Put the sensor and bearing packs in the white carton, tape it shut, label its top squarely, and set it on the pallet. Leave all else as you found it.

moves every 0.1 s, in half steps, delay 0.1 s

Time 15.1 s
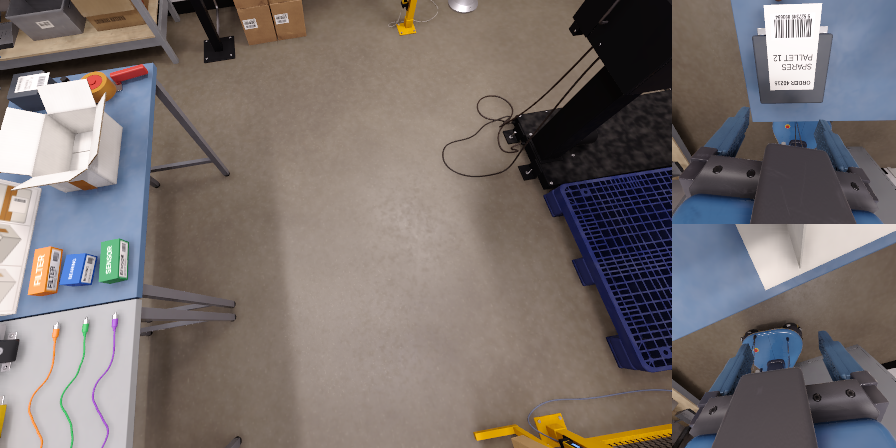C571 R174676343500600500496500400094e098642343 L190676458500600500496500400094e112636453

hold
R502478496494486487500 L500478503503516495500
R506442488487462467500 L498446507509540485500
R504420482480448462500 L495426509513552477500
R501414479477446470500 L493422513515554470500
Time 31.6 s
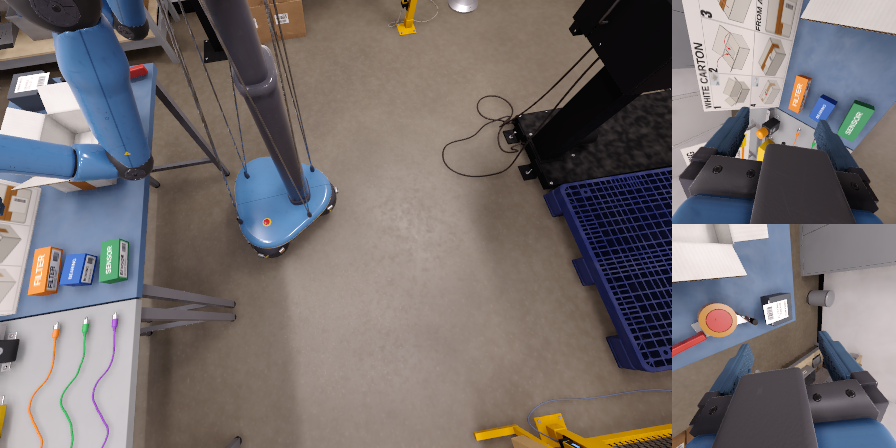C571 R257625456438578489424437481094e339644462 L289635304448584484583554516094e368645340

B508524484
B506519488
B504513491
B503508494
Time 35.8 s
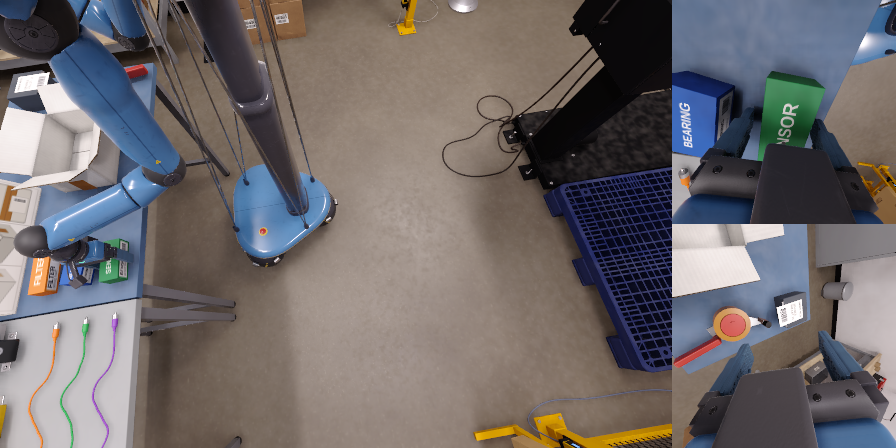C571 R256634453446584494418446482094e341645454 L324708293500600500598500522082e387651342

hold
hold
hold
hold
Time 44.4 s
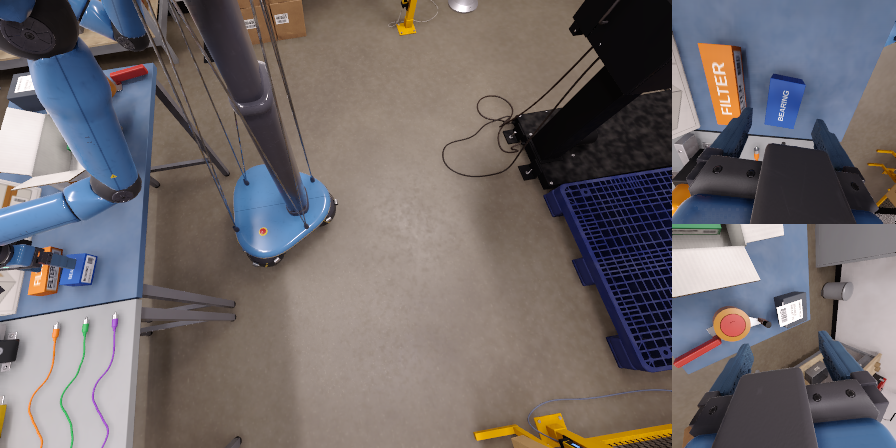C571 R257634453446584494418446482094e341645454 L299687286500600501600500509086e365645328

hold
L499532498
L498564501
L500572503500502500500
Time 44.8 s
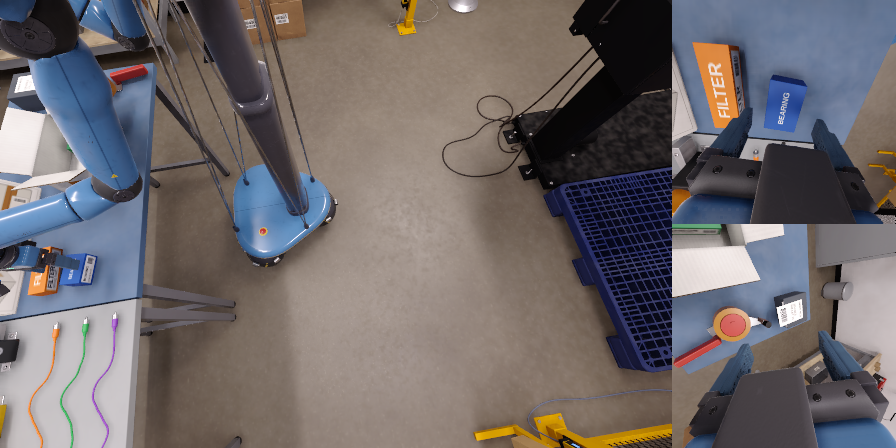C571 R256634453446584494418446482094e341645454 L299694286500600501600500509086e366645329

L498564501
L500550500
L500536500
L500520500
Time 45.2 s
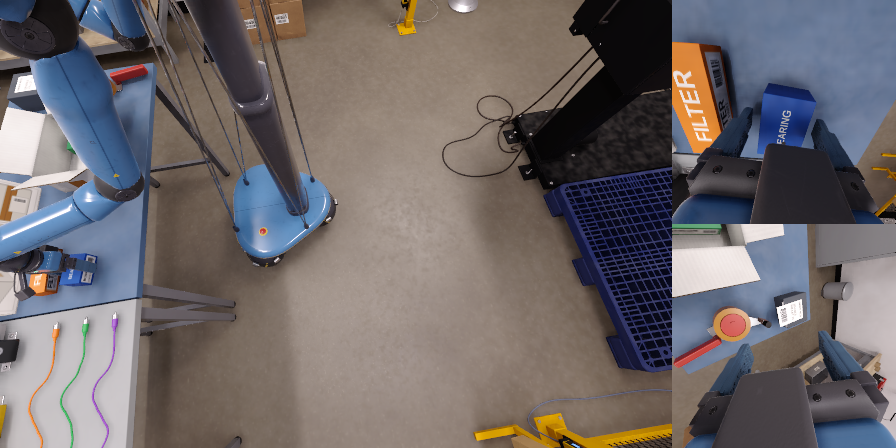C571 R256634453446584494418446482094e341645454 L299706286500600501600500508086e366645329

hold
hold
L500498500500500500464
hold
hold
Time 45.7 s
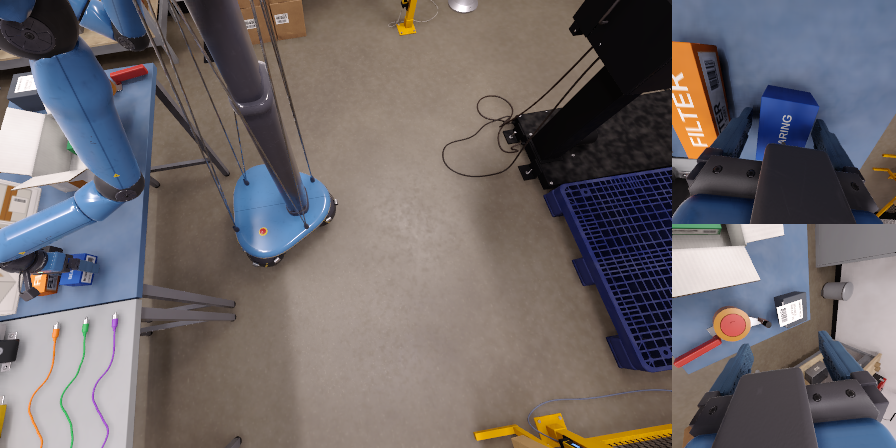C571 R256634453446584494418446482094e341645454 L299707286500600501600500508077e366645329

hold
hold
hold
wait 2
L500466500
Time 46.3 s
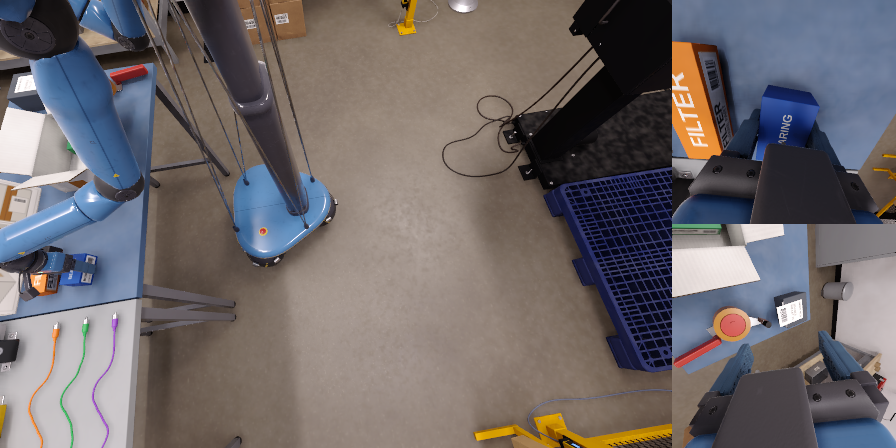C571 R256634453446584494418446482094e341645454 L299707286500600501600500508062e366645329

L500432500
L500408500500496500500
L500396500498490501500
L498384497495484509500
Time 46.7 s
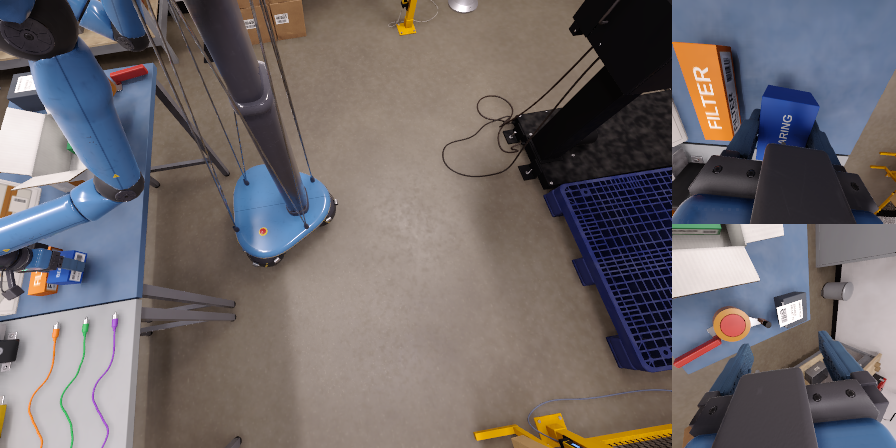C571 R256634453446584494418446482094e341645454 L299692286500600500599500510062e366645329

L494380499489480519500
L490386510487478528500
L486398524486476534500
L483420544493472531500
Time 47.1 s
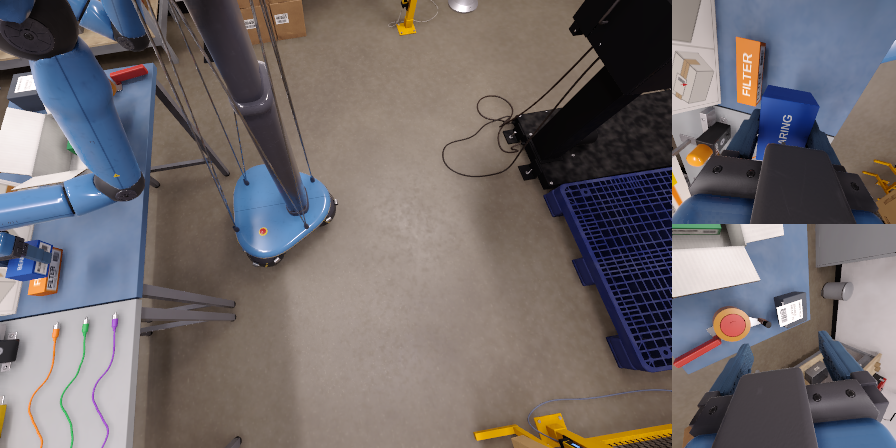C571 R256634453446584494418446482094e341645454 L297664288480597489594522527062e368646331

L483442562503466526500
L481462576512458521500
L478476589519454518500
L475488601524452514500
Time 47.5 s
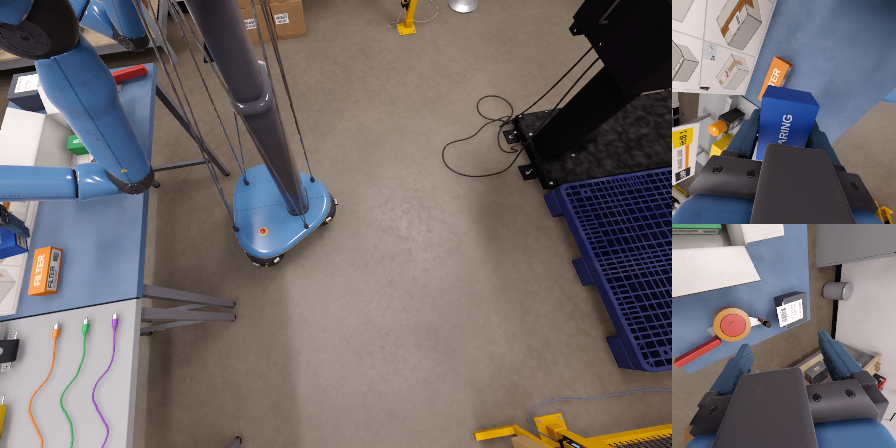C571 R256634453446584494418446482094e341645454 L293656302469594486578534552062e370648337

L475496611527452512500
L476498618529454508500
L477500620532454505500
L477502620532452502500
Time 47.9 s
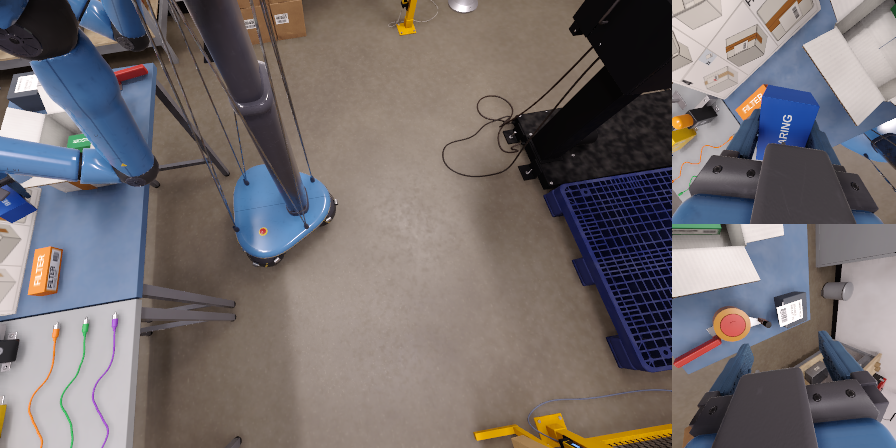C571 R256634453446584494418446482094e341645454 L287655327465593493551525583062e370648343

L475502621530452499500
L475502621529454495500
L477502620528454493500
L477502617527452492500
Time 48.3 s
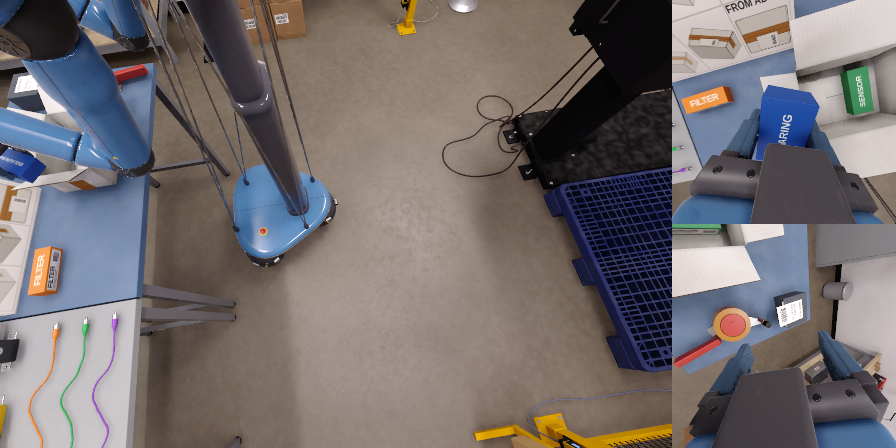C571 R256634453446584494418446482094e341645454 L281656354467595502516504599062e365646350

L480510610523454487500
L487540581511466479500
L497564545501482472500
L502546519500492480500
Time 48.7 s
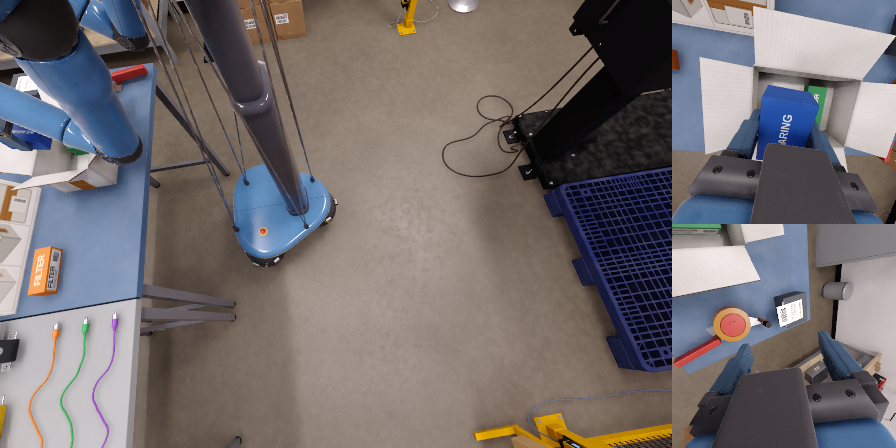C571 R256634453446584494418446482094e341645454 L278665375482598504485493599062e358643356

hold
hold
L502496499
L500500500
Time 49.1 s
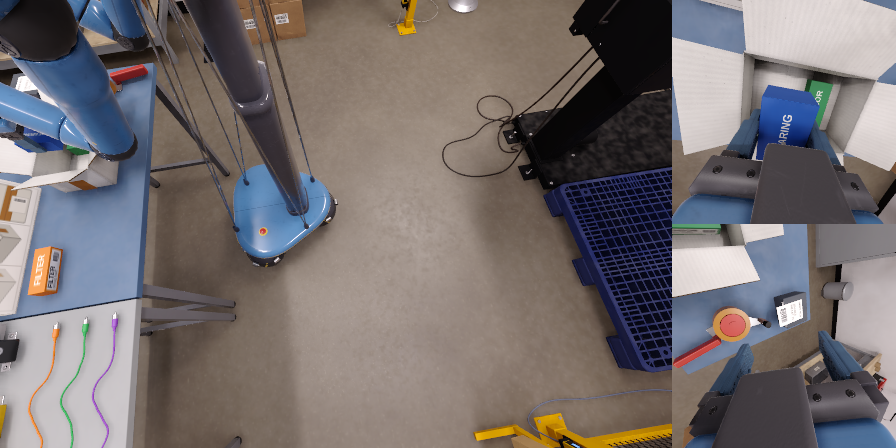C571 R256634453446584494418446482094e341645454 L278667375485599504483493598062e357643356

L503518500498500491500
L504538499495500484500
L504558499495500481500
L504574499496500482500
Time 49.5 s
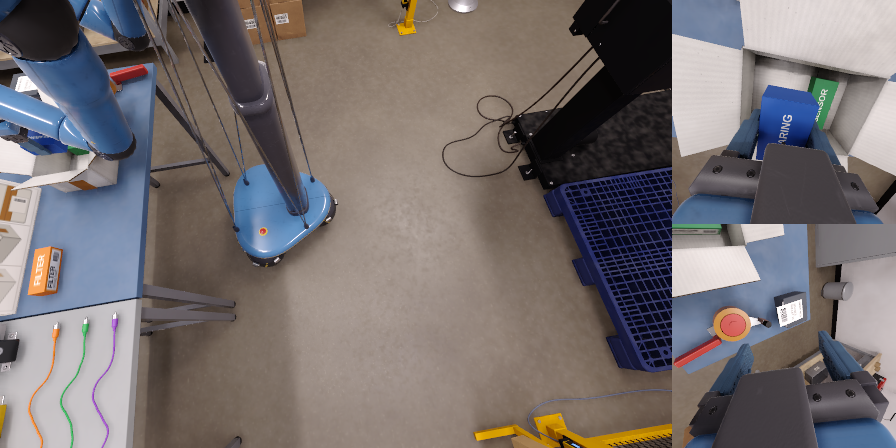C571 R256634453446584494418446482094e341645454 L278673375493600502483497599062e355642356

L504582499497500490500
L503584500
L503584500
L502578499
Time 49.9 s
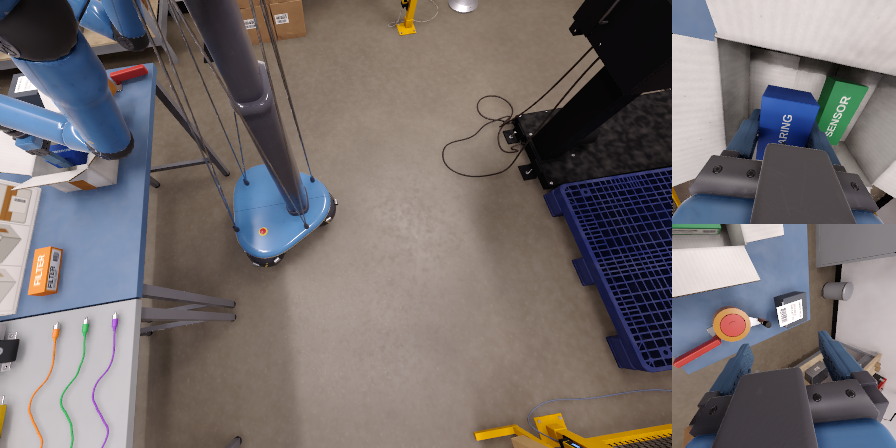C571 R256634453446584494418446482094e341645454 L279695375500600500483500599062e356642356

L502556499
L500536500500500500514
L500516500
hold
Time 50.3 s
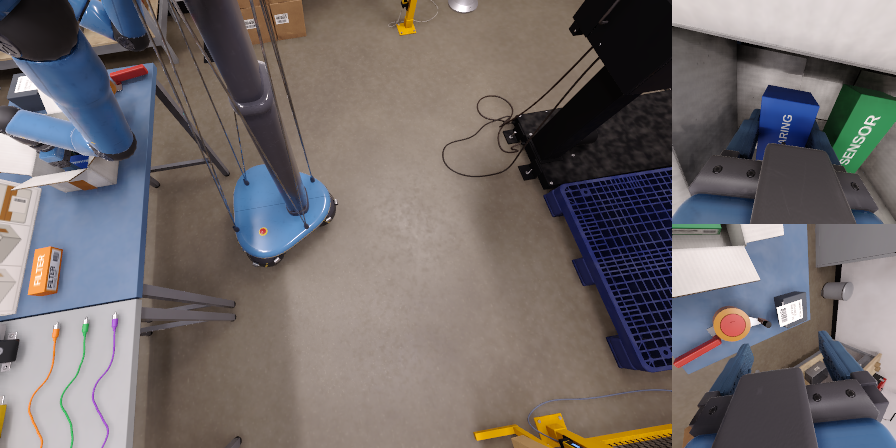C571 R256634453446584494418446482094e341645454 L279705375501600500483500599062e356642356

hold
hold
hold
hold
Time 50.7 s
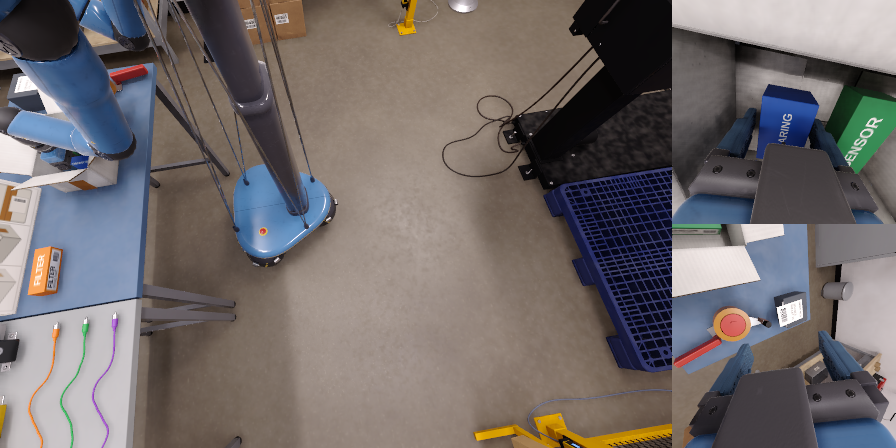C571 R256634453446584494418446482094e341645454 L279705375500600500483500599076e356642356

hold
R506516495485524494486 L501450502
R513532490471548489472 L502402499501500502496
R514536489469554486500 L501386494500500503500
R513536487468554485460 L503390488498500504477
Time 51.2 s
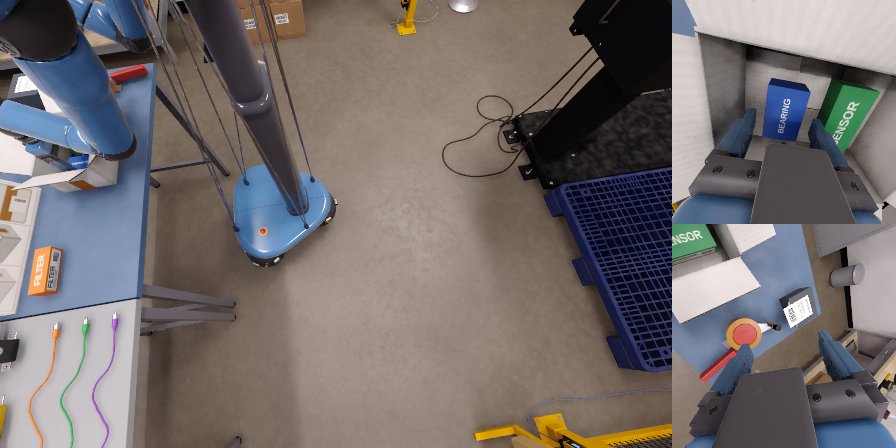C571 R258640451451587495414452516094e344646454 L279688375499600500483500599076e356643356

R514536486466554483460 L502394473500500516500
R514536486465554484460 L502400458501500527460
R513536485465552484500 L507416444502500532500
R515536483466552483500 L511434430504500528473
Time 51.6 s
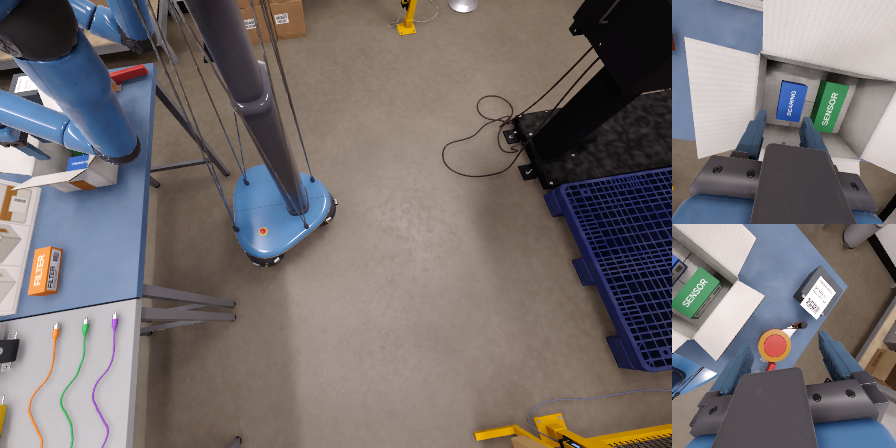C571 R262650448460591489428476565076e347647453 L280665364478598501484495599029e361645353

R516536485466552479460 L516460416510500515500
R513536485464552477460 L517484405515498509486
R512536486466554476460 L517500398518498504500
R512536486466552473460 L518508400520500502492
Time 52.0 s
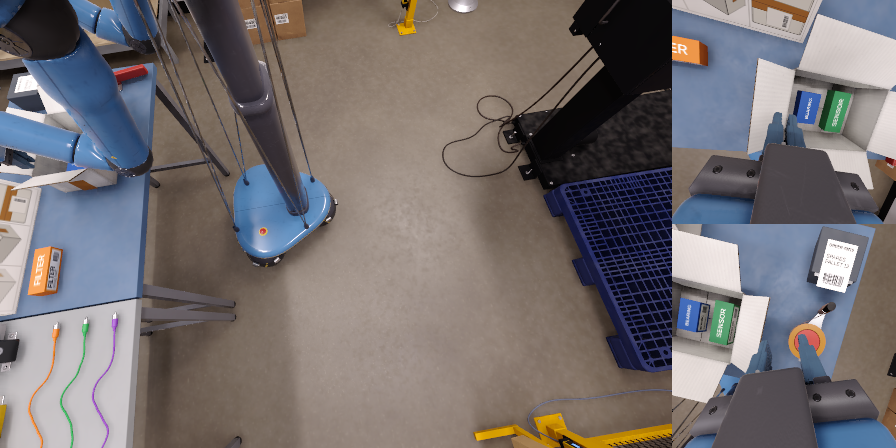C571 R265657445469593480455504589025e349647454 L283661346472595511484484597007e367647345

R513542485469546473500 L515522419517500502500
R513550485476538476500 L511538443512498503500
R509566488488522484500 L506554475
R506572488496506495500 L501562502
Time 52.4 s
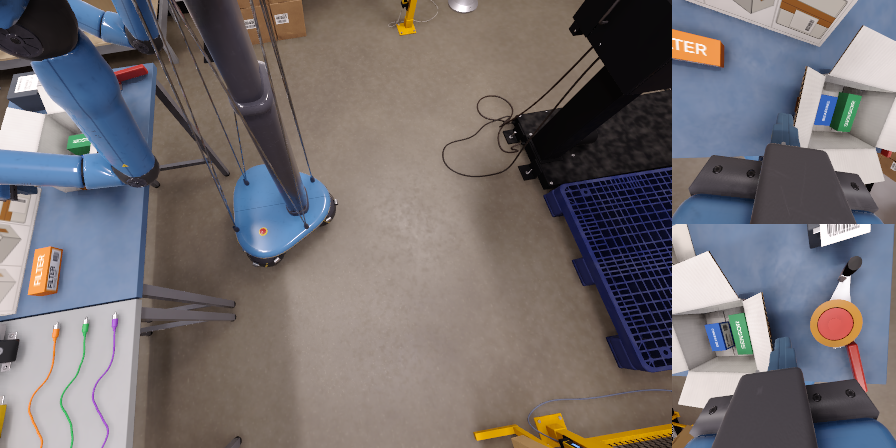C571 R267671441479593471484526595000e351648454 L286671333470593521483474595000e373649341

R506540472 L495534529500500500500
R507496457 L493494549
R507472454 L493468549
R509464453 L494460548
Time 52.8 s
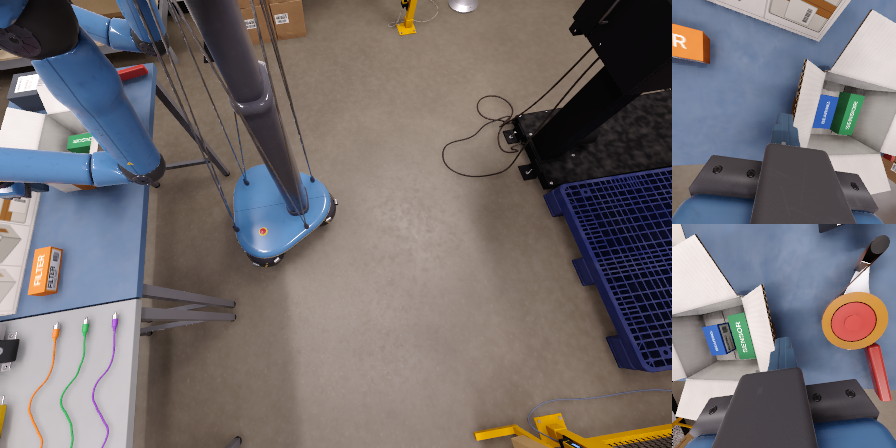C571 R269670432478593471484525595000e354649452 L284669342470593521483474595000e374649343

R509468450 L492466552
R508474448 L490476556
R508484445 L490490559
R508494445 L490502559503500500500
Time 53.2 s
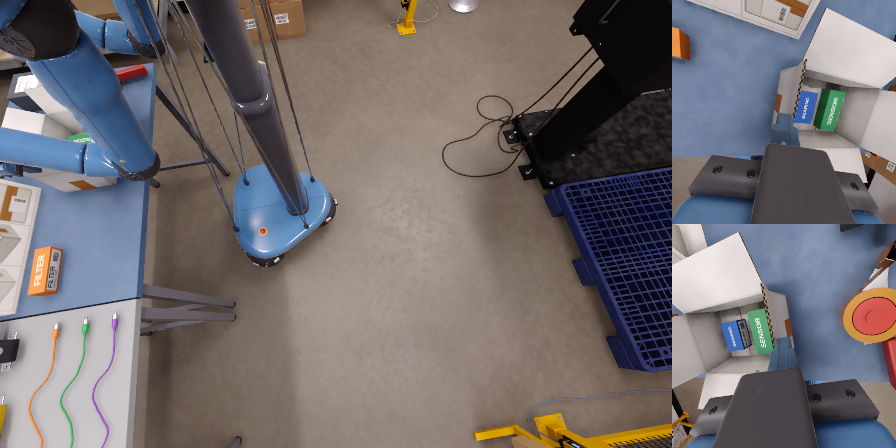C571 R270666422479593472484525595000e353648450 L283665353470593520484474595000e370648345

R509508447502500499500 L491514553517502499500
R508520448506500498500 L493520543532504498500
R505530455509498495500 L495524532546504497500
R504536463511498494500 L496526524553504499500
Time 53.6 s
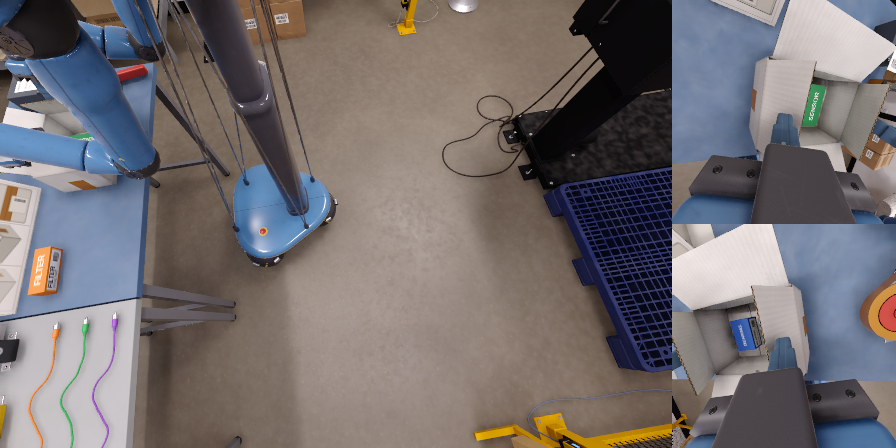C571 R272669411480595476484521596000e353648446 L281669363472587541485454587000e371648345

R503542475509498495500 L498532517538504500500
R503546485 L498542514518502501500
R502550493 L497550512
R502548496500500500525 L499552511
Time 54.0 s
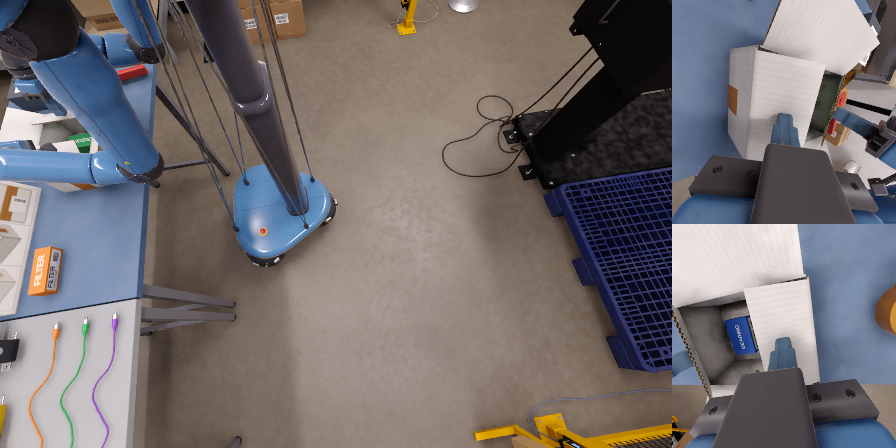C571 R273678407482596479483518597000e354648445 L280677367472577558487438577000e374649344

R508530491 L499536506499500498500
R516510485502500499540
R521498478502500499540 L500506497
R523496477500500500540
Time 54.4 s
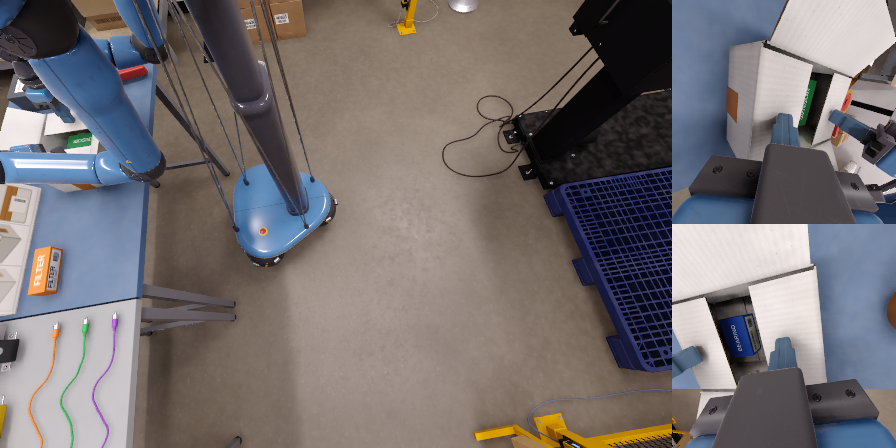C571 R276681403482596480483517597018e356649445 L280681368473577558487437577000e374649344

R524496479500500500540 L500502497
R526498477502500499540
R529498475504500499540
R532498472504500499537
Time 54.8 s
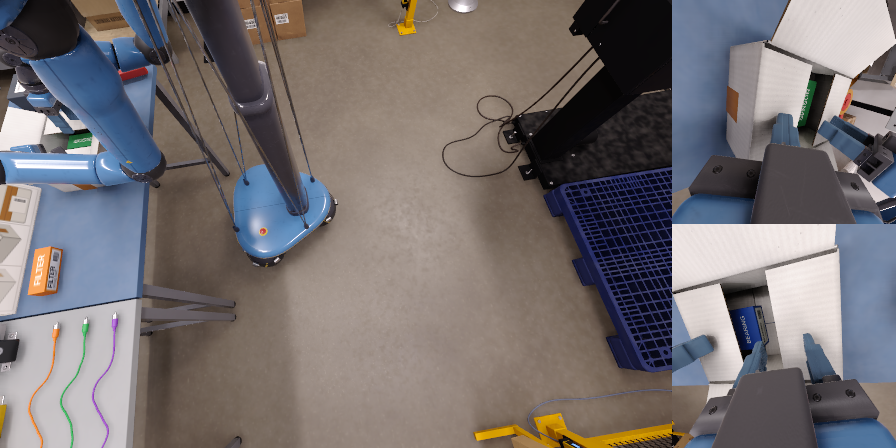C571 R281680398481597482483515597068e359649444 L280681368473577558486437577000e374649344

R534496468506502501500
R534496468507502499512
R539496475508500497500
R540496483511500494500
